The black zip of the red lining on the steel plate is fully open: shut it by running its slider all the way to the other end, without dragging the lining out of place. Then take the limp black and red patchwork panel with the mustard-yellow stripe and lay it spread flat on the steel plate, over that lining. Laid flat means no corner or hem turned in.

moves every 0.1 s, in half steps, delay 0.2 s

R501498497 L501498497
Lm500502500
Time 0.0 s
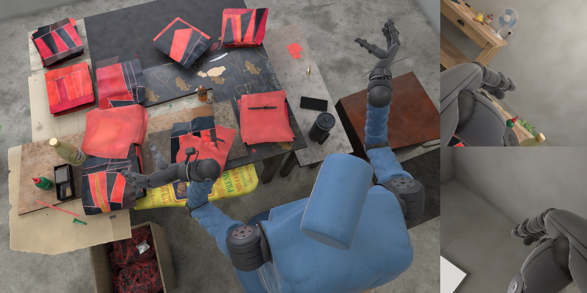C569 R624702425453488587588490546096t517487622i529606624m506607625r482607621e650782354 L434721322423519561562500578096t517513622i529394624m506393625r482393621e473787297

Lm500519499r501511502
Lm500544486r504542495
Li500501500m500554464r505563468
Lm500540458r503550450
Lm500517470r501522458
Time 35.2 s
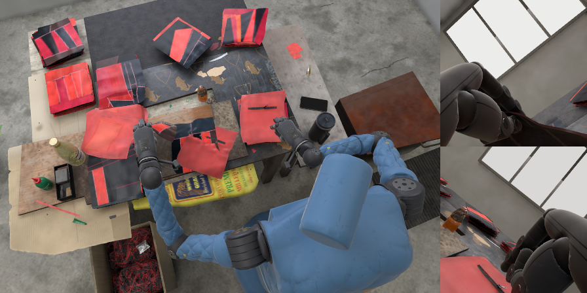C569 R550785379468578554458438566000t524544581i524548624m506544575r487540567e651778357 L433752367480571567520570432000t513455623i524447625m506443624r488456619e459789266

L572502541
L572504530
L568508523502500499500
L568508519
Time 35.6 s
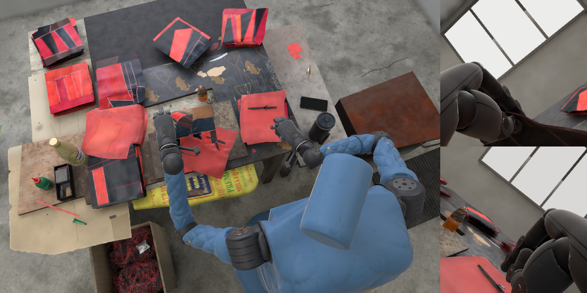C569 R550785379468578554458438566000t524544581i524548624m506544575r487540567e651778357 L449753377479571567520570432000t513455623i524447625m506443624r488456619e466793276

L570510513
L571512511
L569514510
L557524504
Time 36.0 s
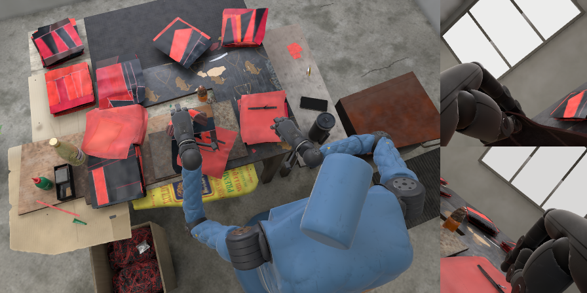C569 R550785379468578554458438566000t524544581i524548624m506544575r487540567e651778357 L464756381479571568521571433000t513455623i524447625m506443624r488456619e475797281

L544534495
L529542486
L516544482
L509546478
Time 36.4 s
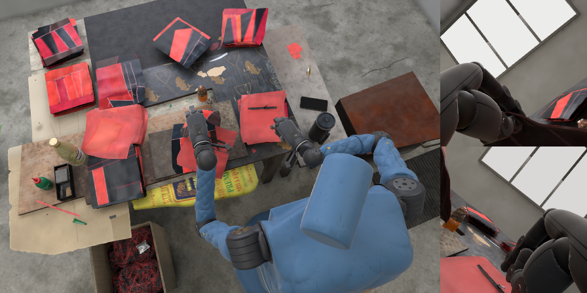C569 R550785379468578554458438566000t524544581i524548624m506544575r487540567e651778357 L474763381479571568521571433000t513455623i524447625m506443624r488456619e483802278

L508544474
L506542471
L507538468
L510538464
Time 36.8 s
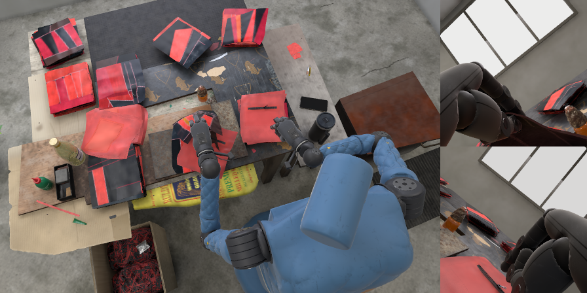C569 R550785379468578554458438566000t524544581i524548624m506544575r487540567e651778356 L475773375479571568521571433000t513455623i524447625m506443624r488455619e487806267

L511536462
L509536463498500501500
L508538465497500499500
L509538467497500499500
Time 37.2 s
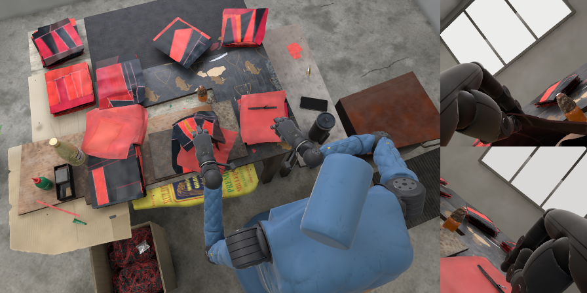C569 R550785379468578554458438566000t524544581i524548624m506544575r487540567e651778356 L477782368479571567520571432000t513455623i524447625m506443624r488455619e491808254

L509538467496500500500
L507540468496500500500
L506540471496500497500
L507540472496500497500
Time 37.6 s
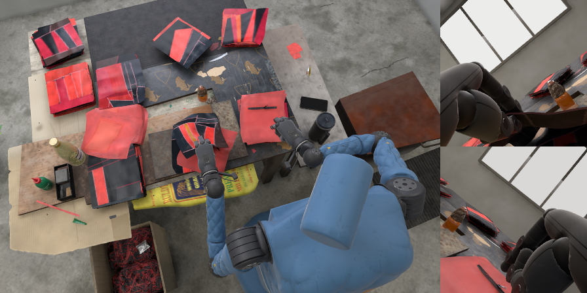C569 R550785379468578554458438566000t524544581i524548624m506544575r487540567e651778357 L479791361480573566521569430000t513455623i524447625m506443624r488455619e495808243

L506536475
L506532480
L505528482498498501500
L505528482
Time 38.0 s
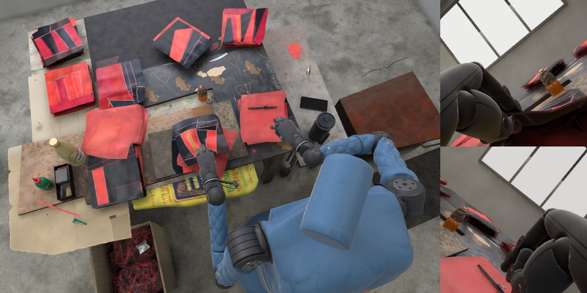C569 R550785379468578554458438566000t524544581i524548624m506544575r487540567e651778357 L480800356481574565521567429000t513455623i524447625m506443624r488455619e499807234

L505528482
L505526482
L504522485
L503510492
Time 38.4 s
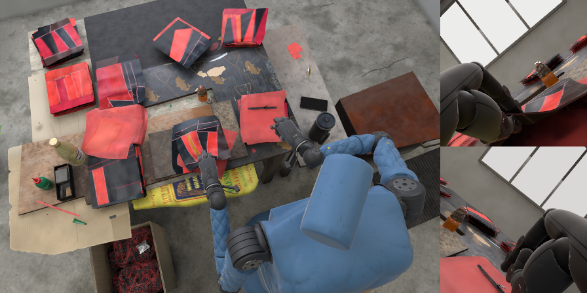C569 R550785379468578554458438566000t524544581i524548624m506544575r487540567e651778357 L481806352480574564522567429000t513455623i524447625m506443624r488455619e503806229

L501502497
hold
hold
hold
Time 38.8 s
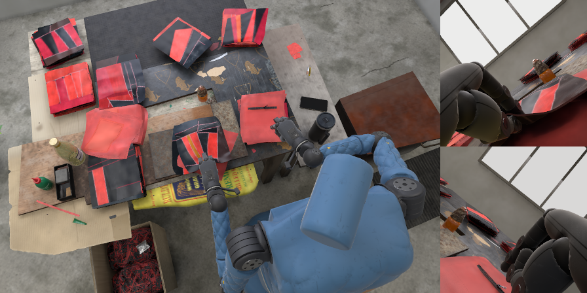C569 R550785379468578554458438566000t524544581i524548624m506544575r487540567e651778357 L481808351480574564522567429000t513455623i524447625m506443624r488455619e504805228

hold
hold
hold
hold
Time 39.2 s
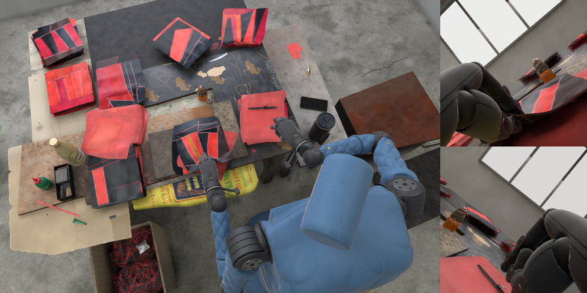C569 R550785379468578554458438566000t524544581i524548624m506544575r487540567e651778357 L481808351480574564522567429000t513455623i524447625m506443624r488455619e504805228

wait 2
Lt508468483i498521490m500509496r500499500
Lt506484492i499510495m500503498r499492501
Lt504505499i500496499m500497500r499486502
Lt503514501i501491500m500494501r499485502
Lt504514501i501490500m500495501r499491501
Lt502512501i501492500r500495500
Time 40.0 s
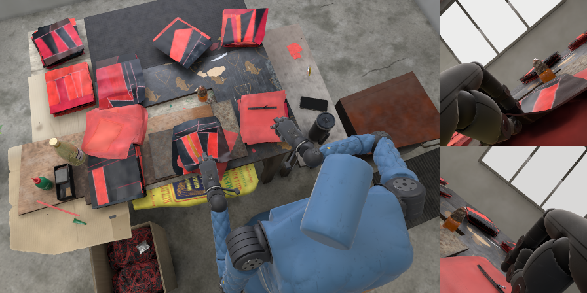C569 R550785379468578554458438566000t524544581i524548624m506544575r487540567e651778357 L481808351480574564522567429000t514459622i524445624m506441624r487445621e504805228

Lt500504500i500497500
Lt499500500i500501500
Li500501500r500499500
Lt500499500i500501500
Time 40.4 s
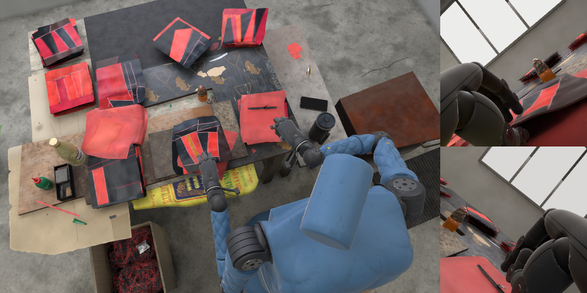C569 R550785379468578554458438566000t524544581i524548624m506544575r487540567e651778357 L481808351480574564522567429017t517471623i525436625m506437624r486438621e504805228

Lt500499500
hold
L502496490500504500500
L502494477502510499500
L501492464502514499500
L500490462500516500500
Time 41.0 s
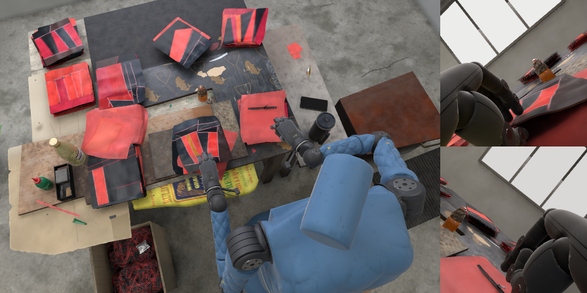C569 R550785379468578554458438566000t524544581i524548624m506544575r487540567e651778357 L481808350481574564520567428015t517469623i525437625m506437624r486437621e501804225

L490484465500518500500
L475474474500518500500
L461466483497518499500
L451460494497516499500
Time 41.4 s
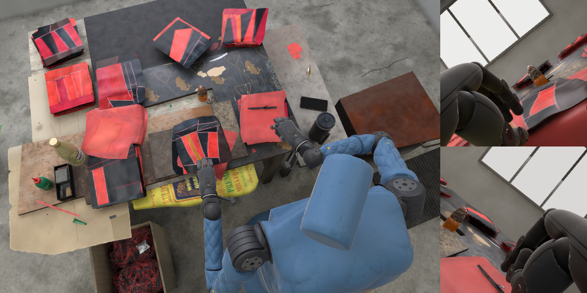C569 R550785379468578554458438566000t524544581i524548624m506544575r487540567e651778357 L480805343490574566511567427015t517469623i525437625m506437624r486437621e485793215

L445456506497514499500
L440450517497512499500
L439446525496510502500
L441446530496510502500
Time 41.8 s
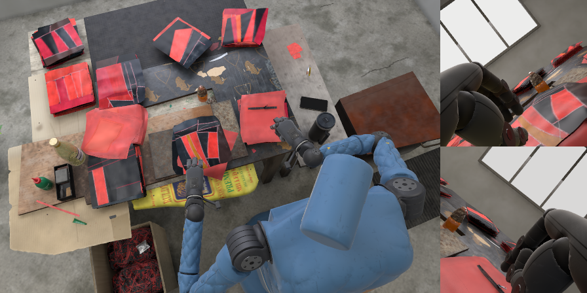C569 R550785379468578554458438566000t524544581i524548624m506544575r487540567e651778357 L469797343498576566503566425015t517469623i525437625m506437624r486437621e461776217

L451452527
L466462521498504501500
L481476511
L491488504
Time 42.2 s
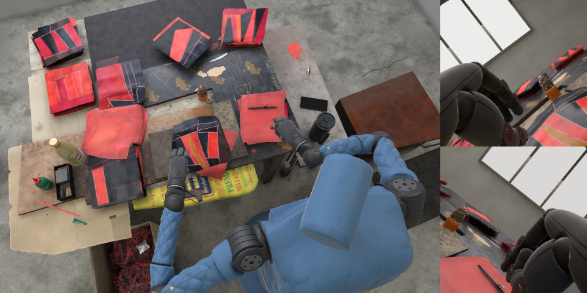C569 R550785379468578554458438566000t524544581i524548624m506544575r487540567e651778356 L457787349502577564498564423015t517469623i525437625m506437624r486437621e447759223

L499494498500500500500
hold
hold
hold
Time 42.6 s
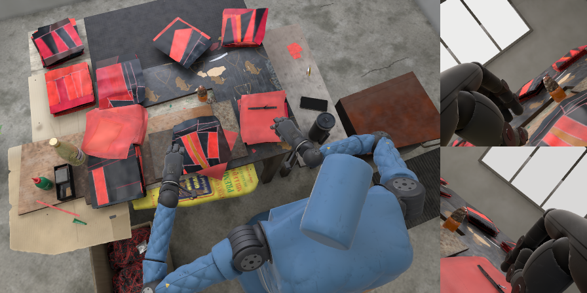C569 R550785379468578554458438566000t524544581i524548624m506544575r487540567e651778356 L455785350503578563498563422015t517469623i525437625m506437624r486437621e445756224

hold
hold
hold
L502496499
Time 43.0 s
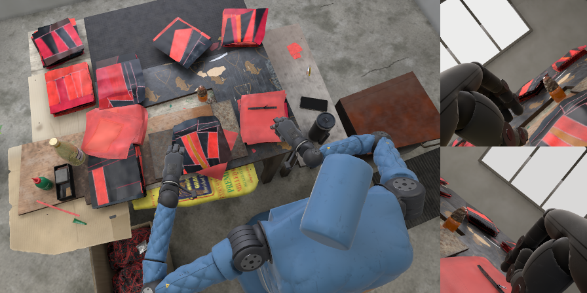C569 R550785379468578554458438566000t524544581i524548624m506544575r487540567e651778356 L455785350503578563497563422015t517469623i525437625m506437624r486437621e445757224

hold
hold
hold
hold
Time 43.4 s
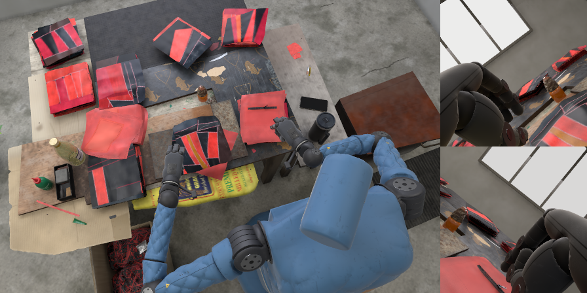C569 R550785379468578554458438566000t524544581i524548624m506544575r487540567e651778356 L455785350503578563497563422015t517469623i525437625m506437624r486437621e445757224

done
